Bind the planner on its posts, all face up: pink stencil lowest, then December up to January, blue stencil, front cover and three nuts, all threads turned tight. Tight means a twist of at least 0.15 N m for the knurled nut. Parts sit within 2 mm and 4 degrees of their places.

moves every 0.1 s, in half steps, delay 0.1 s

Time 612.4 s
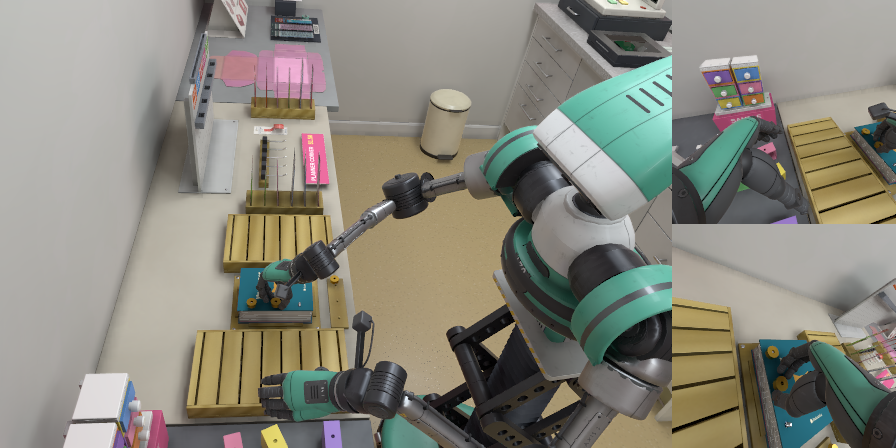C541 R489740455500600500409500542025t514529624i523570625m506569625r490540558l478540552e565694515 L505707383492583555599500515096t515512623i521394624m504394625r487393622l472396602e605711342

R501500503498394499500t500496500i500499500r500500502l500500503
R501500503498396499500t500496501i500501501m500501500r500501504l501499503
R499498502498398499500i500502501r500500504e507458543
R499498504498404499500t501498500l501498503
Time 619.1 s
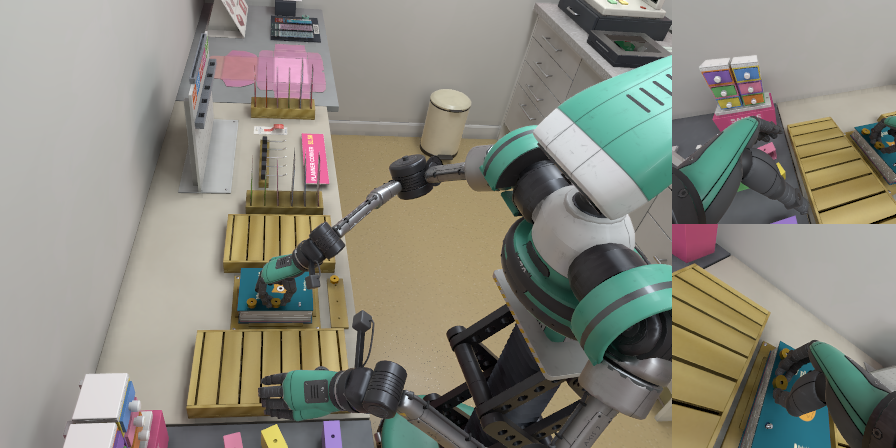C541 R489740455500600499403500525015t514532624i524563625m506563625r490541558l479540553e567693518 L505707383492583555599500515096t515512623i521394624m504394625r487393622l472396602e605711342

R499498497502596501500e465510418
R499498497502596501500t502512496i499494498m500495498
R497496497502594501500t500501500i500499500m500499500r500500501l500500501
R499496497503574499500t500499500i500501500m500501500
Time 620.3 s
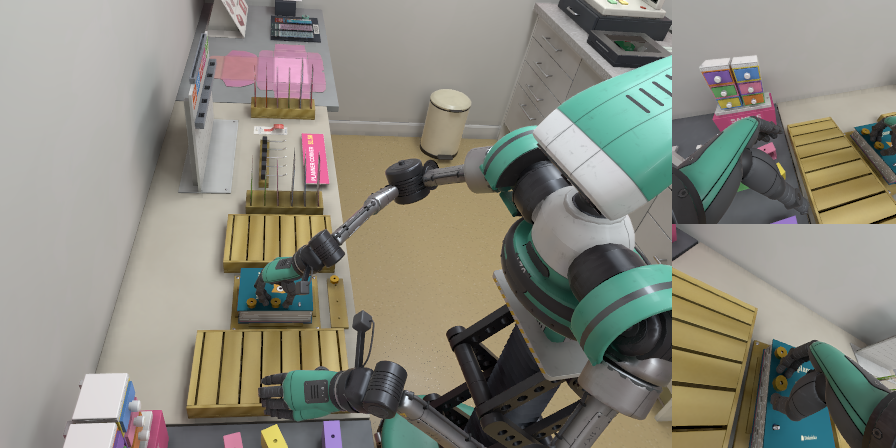C541 R489740455500600500400500508031t515524624i524570625m506570625r491540563l479538556e567690522 L505707383491583555599500515096t515512623i521394624m504394625r487393622l472396602e605711342

R501498503498396499500
R499498502498400499500r500500502l500500501e504460536
R497498503498408499500l500500501
R494496504498414499500t500501500i500499500m500498500r500500501l500501502
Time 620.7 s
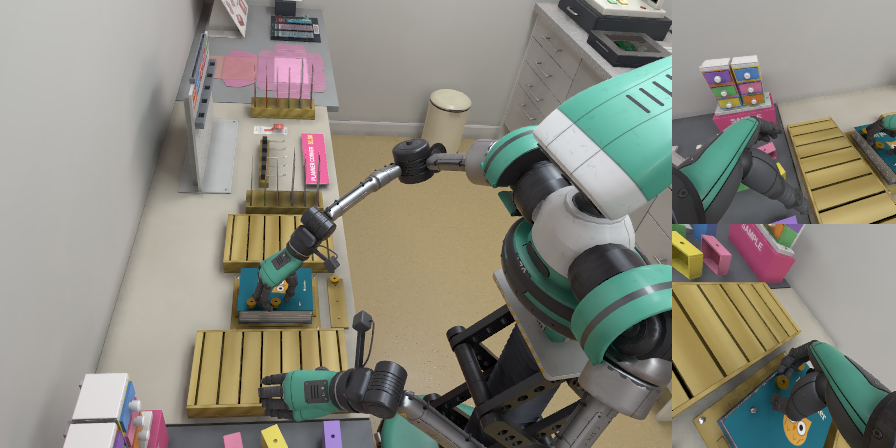C541 R489740456501600501421501438031t515524624i523570625m506570625r490540566l479538558e568683529 L505707383491583555599500515096t515512623i521394624m504394625r487393622l472396602e605711342

R496498500496414499500t501504500i500498500l500501501
R496498500496412499500t500500501i500499500m500499500
R497498501498408499500t501504499i500498499m500497499
R498498499499402502500t500499500i501500500m500499500
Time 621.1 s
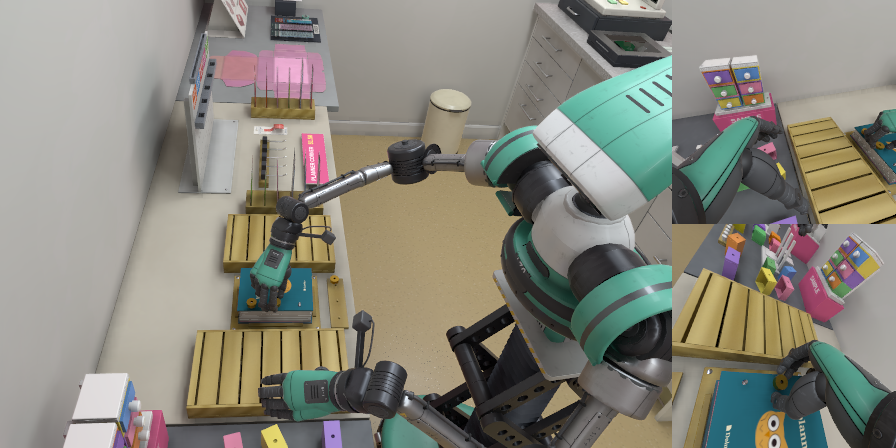C541 R489740456501600501468501405028t515526624i523569625m506569625r490540566l479539559e565683525 L505707383491583555599500515096t515512623i521394624m504394625r487393622l472396602e605711342

R499500497497416501500m500501500
R499498497498454499500i500501501m500501501
Rm500501500
R501500503
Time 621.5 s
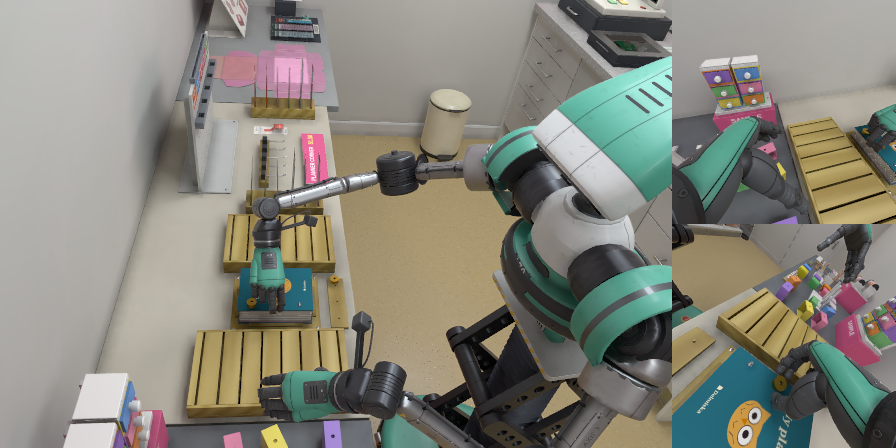C541 R488740456501600500515499401028t515526624i524569626m506569625r490540566l479539559e557682512 L505707383492583555599500515096t515512623i521394624m504394625r487393622l472396602e605711342

hold
hold
hold
R499502502
R499504502
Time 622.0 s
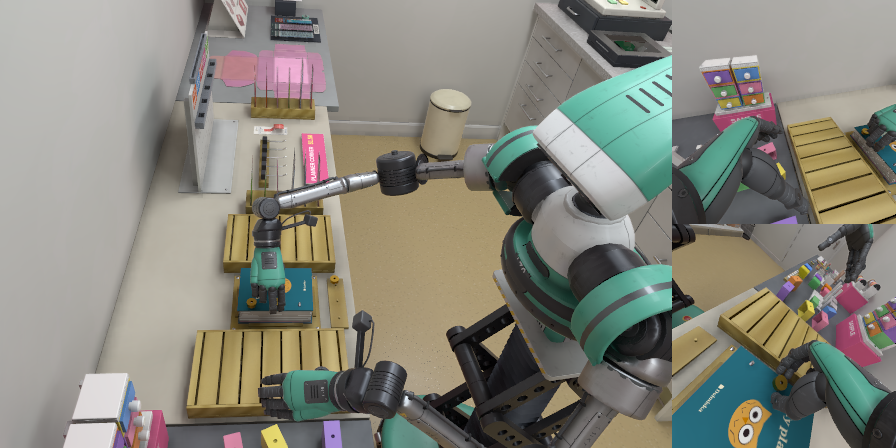C541 R488740456501600500515500401028t515526624i524569626m506569625r490540566l479539559e557682512 L505707383492583555599500515096t515512623i521394624m504394625r487393622l472396602e605711342

hold
hold
Rt500502500i500496499m500498500
R502500501500508500500t500504500i500494499m500495500
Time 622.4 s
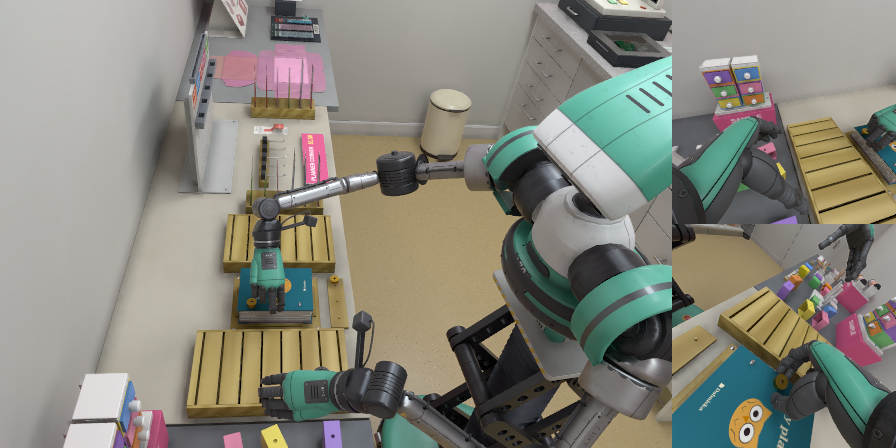C541 R488741456501600500515500401028t515525624i524568626m506568625r490540566l479539559e557682511 L505707383491583555599500515096t515512623i521394624m504394625r487393622l472396602e605711342

R502498501500516500500i500494500
R504498501500524500500t500504500i500501500m500495500
R504500501500534500500t500504500m499500500e519498539
R502500501502554501500m500501500
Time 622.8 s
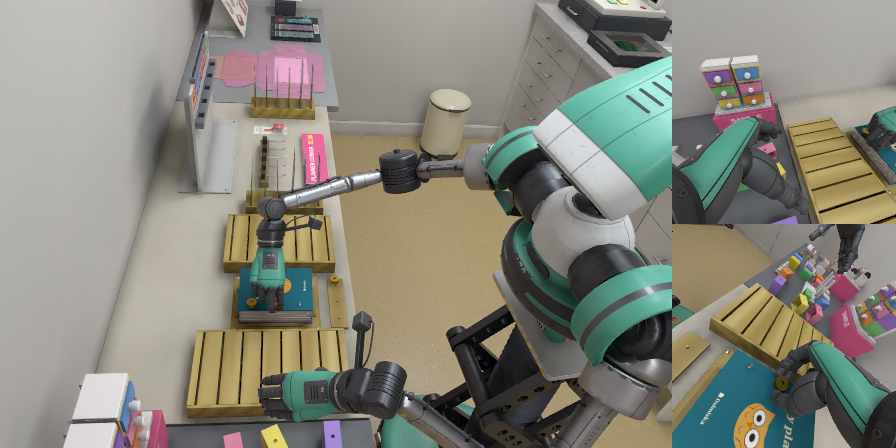C541 R489741456501600500497500400020t515530624i524566625m506565626r490540566l479539559e560683517 L505707383492583555599500515096t515512623i521394624m504394625r487393622l472396602e605711342

R502500501502574501500t500499500i499500500m500499499
R503500499499584502500t501511497i499493499m500492498r500500499l500500499
R503500499499586502500t503524491i498487497m499486495r500500497l500500497
R503500499499586502500t504534484i498482494m499481492l501500497
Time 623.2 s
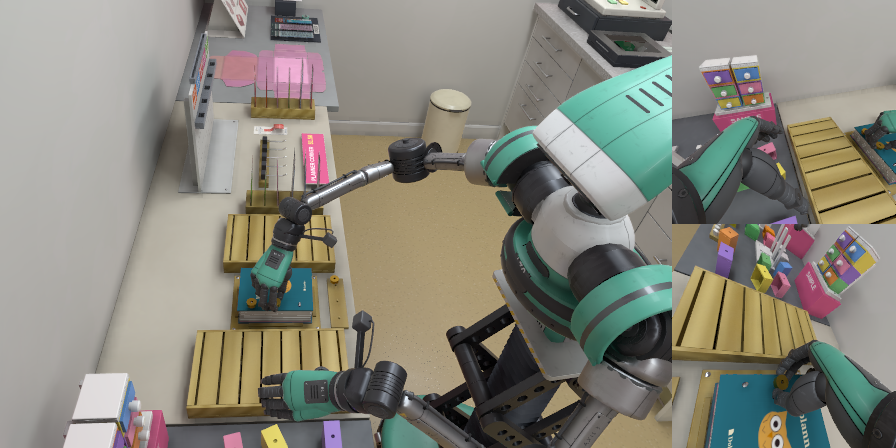C541 R489741456500600501441501419016t515533624i523564625m506564625r490540565l478539558e567682528 L505707383492583555599500515096t515512623i521394624m504394625r487393622l472396602e605711342

R503500497500586500500r500500497
R501500496500584500500i498482493m500482491r500500497l501501498
R500500496500586500500l501501498
R500500496500586500500r500500497l500500498
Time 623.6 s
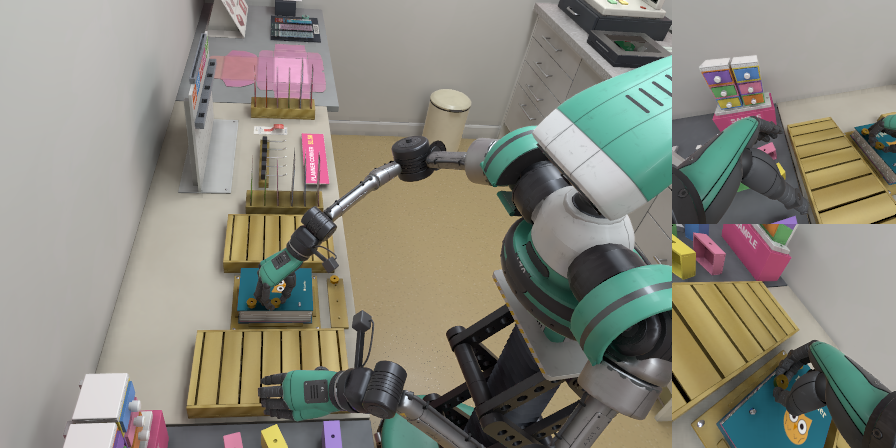C541 R489741456501600499405500470014t515534624i524563625m507563625r490540561l479540555e568685528 L505707383492583555599500515096t515512623i521394624m504394625r487393622l472396602e605711342

R500498496502582501500i497484494r500500497l500500498
R499498497502554501500
R499498497500522500500t505533484r500501498l500501498
hold
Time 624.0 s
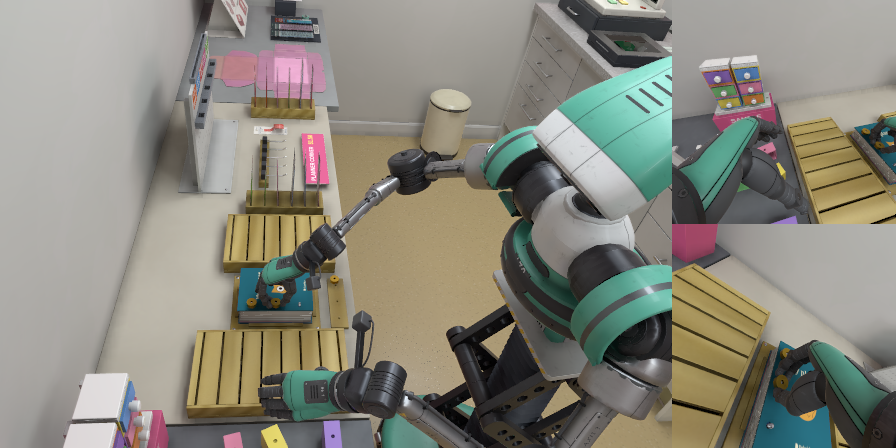C541 R489741455500600499400500509014t515534624i524563625m507563625r490540559l479540553e566688523 L505707383492583555599500515096t515512623i521394624m504394625r487393622l472396602e605711342

hold
R499498497502502501500r500501499l500501499
R499498497502520501500e490500486
R499498497500540500500
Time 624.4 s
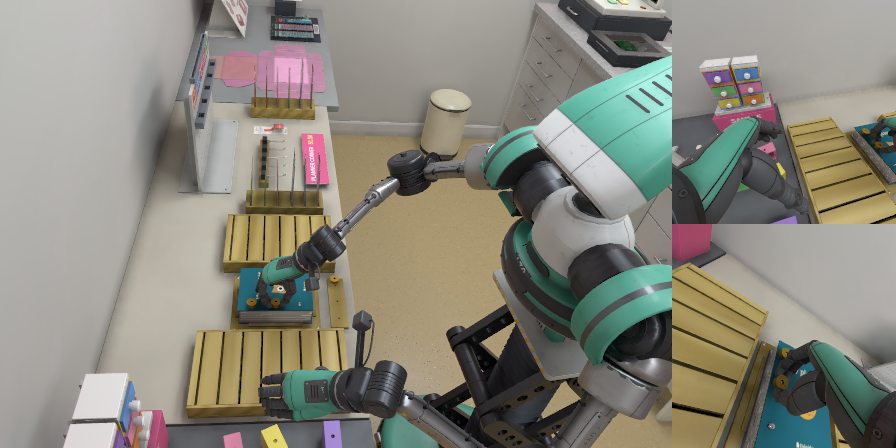C541 R489741455499600500401500516014t515534624i524563625m507563625r490541557l478541552e565689521 L505707383491583555599500515096t515512623i521394624m504394625r487393622l472396602e605711342

R499498497500552500500r499501499
R499498497500554500500
R499498497500554500500
R499498497501554498500
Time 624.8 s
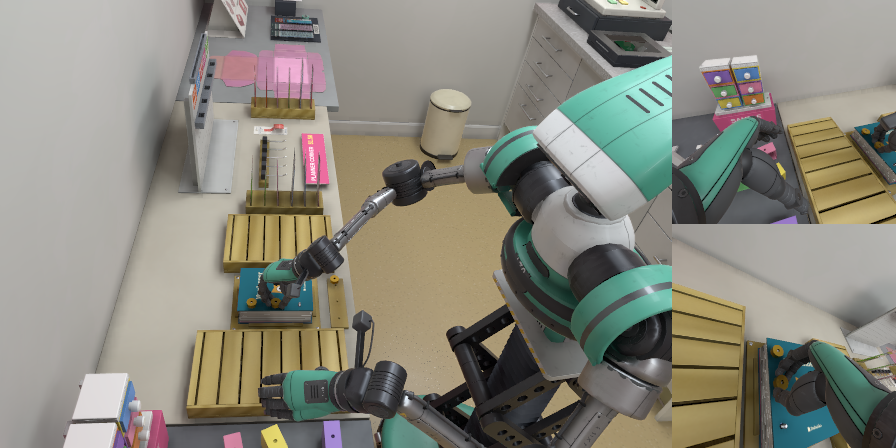C541 R489741455499600499415500552014t515534624i524563625m507563625r490542556l478542551e562692512 L505707383491583555599500515096t515512623i521394624m504394625r487393622l472396602e605711342

R497498497501554498500
R497498497502554501500e483500444
R498498499502556501500
R498498499500552500500
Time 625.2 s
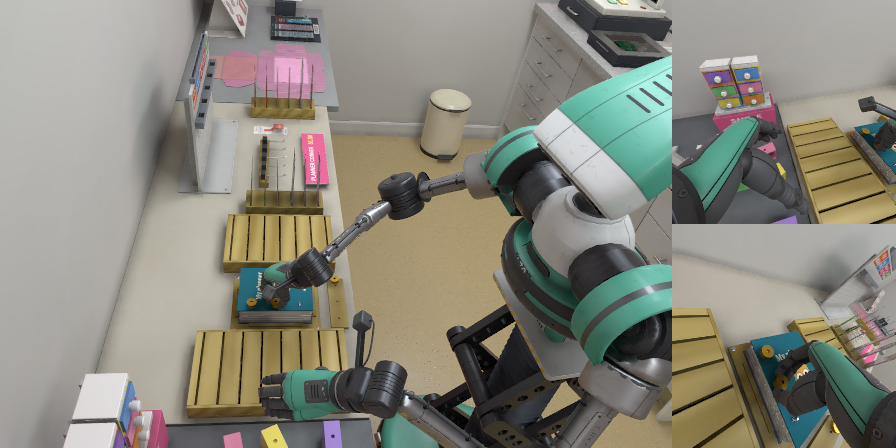C541 R489741455499600500442500582014t514533624i524562625m507563625r490542556l478542551e559693500 L505707383491583555599500515096t515512623i521394624m504394625r487393622l472396602e605711342

R498498499500534500500
hold
Rt507533484r500501499
hold
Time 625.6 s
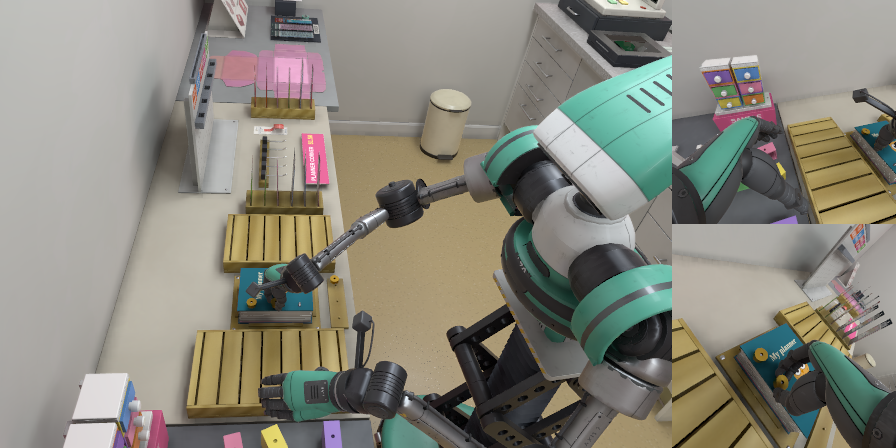C541 R489741455499600500455500589014t515534624i524562625m507563625r490542556l478542551e558693496 L505707383491583555599500515096t515512623i521394624m504394625r487393622l472396602e605711342

Rt505527488i497487495m499485493
R498498499501496498500t501511497i499495499m499494498
R498498499501492498500t499500500i501500500m500501500r500499500
R498498499500488500500t499499500i501501500
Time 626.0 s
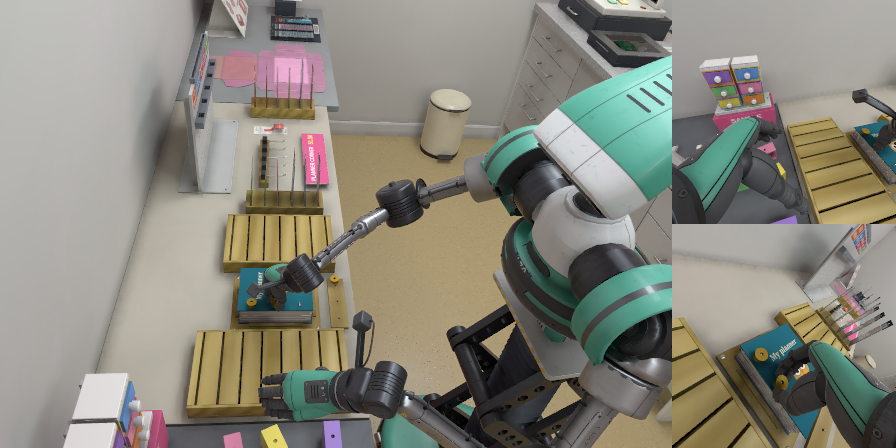C541 R489741455500600500453500589016t515533624i524563625m506563625r490543556l478542551e558693496 L505707383491583555599500515096t515512623i521394624m504394625r487393622l472396602e605711342

R500498500500480500500t499499500i500502500m501502500
R502498501500452500500t500499500i500503500m500502500
R502498501501420498500t500495500i500505500m500505500r500500501l500500501e516490581
R503500503501404498500t500492499i500505500m500506499r500498503l501498503
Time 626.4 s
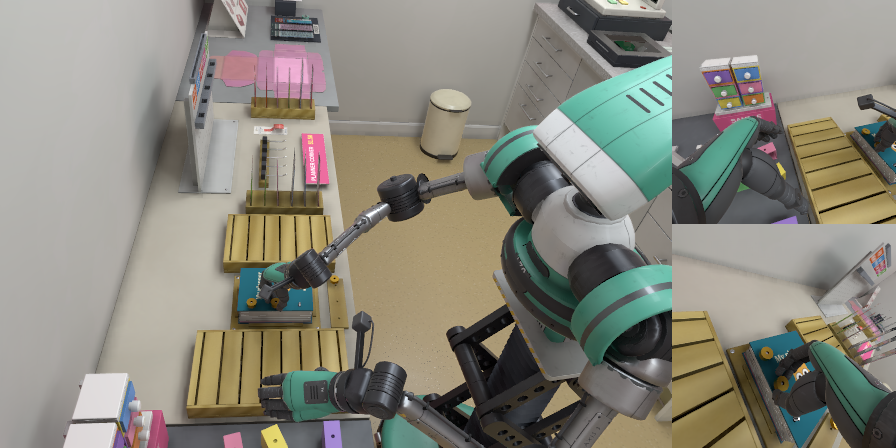C541 R489740455500600500425500566023t514530624i525567625m507567626r490542556l478542551e560692507 L505707383492583555599500515096t515512623i521394624m504394625r487393622l472396602e605711342

R503500503499400497500t501493500i499503500m500504500r500499506l501498505
R503500503499398497500t501497500m499501500r500499504l500499504e530470584
R501500503498398499500m499499500r500500503l500500502
R501498503498400499500r500500502l500500502
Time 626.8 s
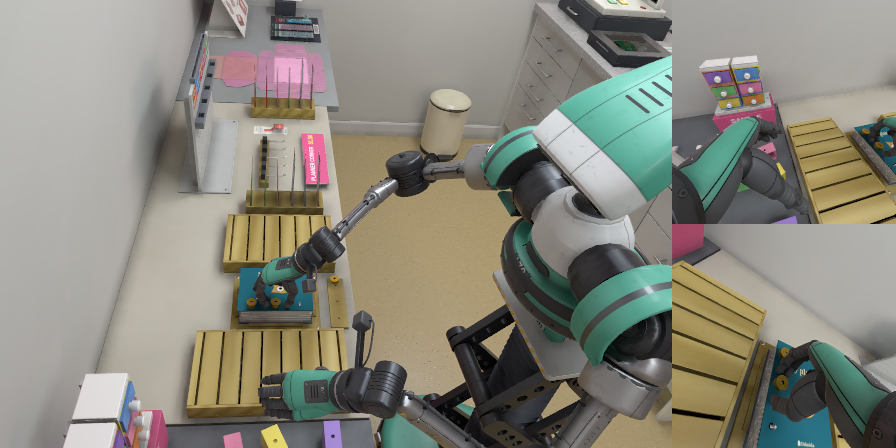C541 R489740455501600500400501495032t515523624i524570625m506571625r490540562l478540556e566687524 L505707383491583555599500515096t515512623i521394624m504394625r487393622l472396602e605711342

R501500503498400499500m500499500r500500502
R499498504498406499500r500500502e501464526
R496498505496414499500r500500502l500500502
R496498505496416499500t500505500i500498500m500498500r500500502l501499502
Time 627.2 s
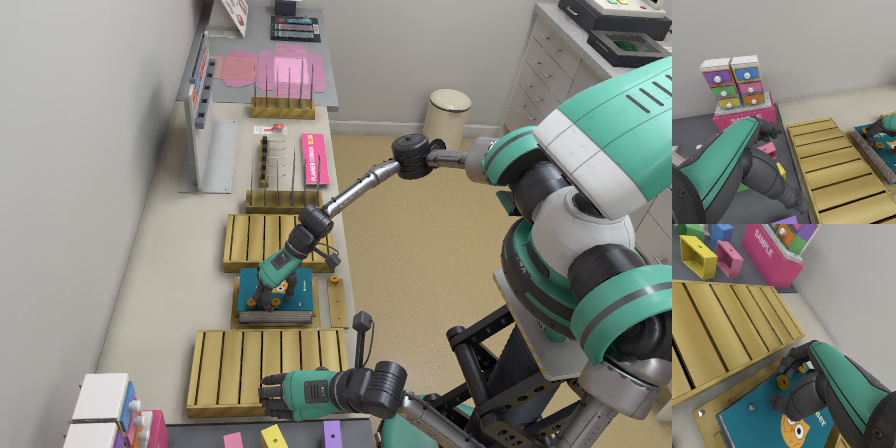C541 R489740456501600501427501432031t515524624i524570625m506570625r490540564l478540558e567680530 L505707383491583555599500515096t515512623i521394624m504394625r487393622l472396602e605711342

R497498503498416499500t501517496i499492498m500492497r500500499l501500500
R497498501498414499500t500501500i500499500m500499500r500500501l501500501
R497500501498408499500
R498500499497412501500t499491502i500503501
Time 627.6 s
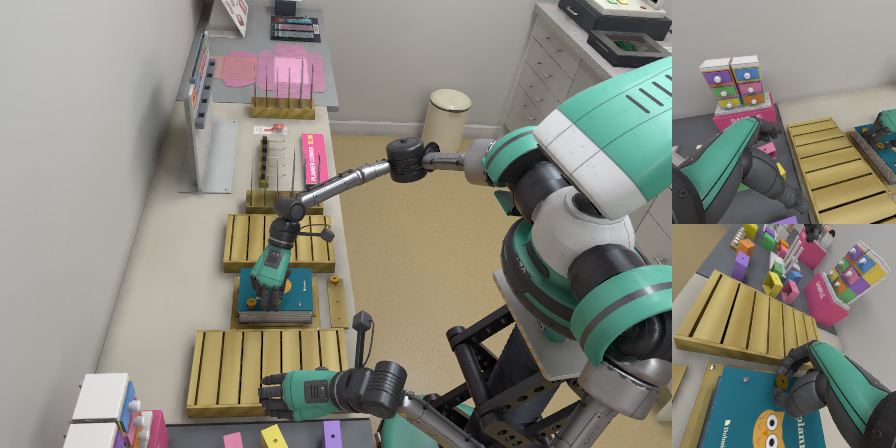C541 R489741456501600500483500401024t515529623i524568625m506568625r490540565l479539559e561682521 L505707383491583555599500515096t515512623i521394624m504394625r487393622l472396602e605711342

R499498497499446502500t499496501
R500498500500480500500
hold
hold
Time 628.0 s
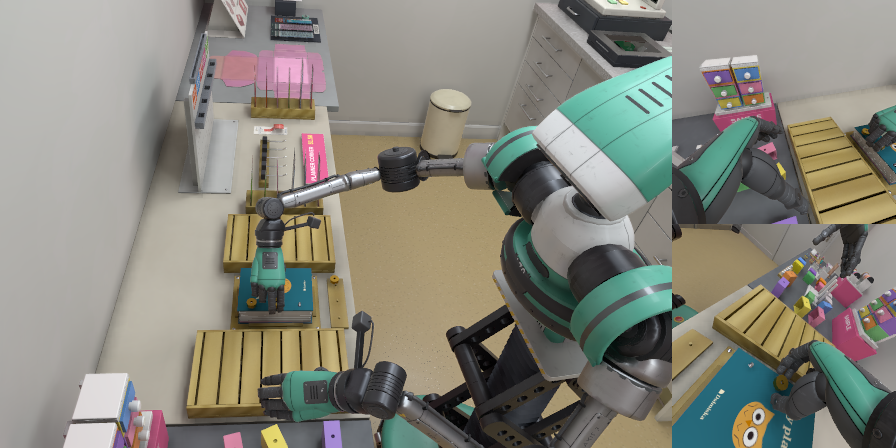C541 R489740456501600499508499400029t515525624i523569625m506568625r490540566l479539560e558682515 L505707383491583555599500515096t515512623i521394624m504394625r487393622l472396602e605711342

hold
Rt500502500
R500500500502506501500t500506500i500495500m500495500
R498500499502514501500
R500500500500522500500t500505500i500495500m500495500
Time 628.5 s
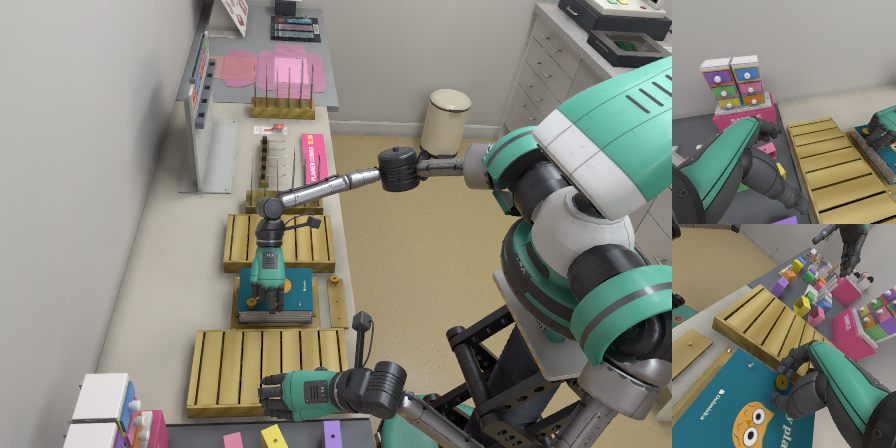C541 R489741456500600500505500400024t515528625i523567625m506566625r490540566l479539560e558682516 L505707383492583555599500515096t515512623i521394624m504394625r487393622l472396602e605711342

R500500500500530500500t500505500i501500500m500495500e515496529
R502500501500544500500t500505500i500501500m500499500
R502500501500558500500t501508497i499495498m500496498l500500499
R503502499500566500500t503521492i498487497m500490495r500500497l500500498
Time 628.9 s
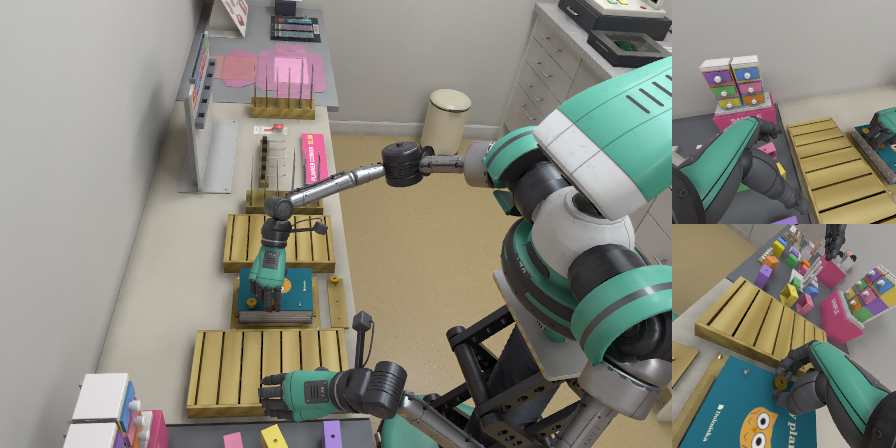C541 R488740456501600500477501403018t514532625i524566626m506564626r490540566l479539560e563681524 L505707383492583555599500515096t515512623i521394624m504394625r487393622l472396602e605711342

R503502499499568502500t506532485i497481494m499483492l500500497
R503500497499568502500t506534484i497481493m499483492r500500497
R503500497500568500500t507534484i497481493r500500497l501501497
R501500496500568500500i497481493r500500497
